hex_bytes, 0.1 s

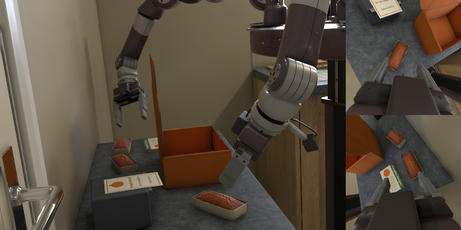R -164 311 1332, 6 73 -68, -95 25 19, 78. L 98 303 792, -41 81 42, 50 -18 85, 78. Base. Camera 398, -2 23 97, 100 9 0

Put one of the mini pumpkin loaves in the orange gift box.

81784B8367D47B971D2B97DC7B88097F38209092B9800800800
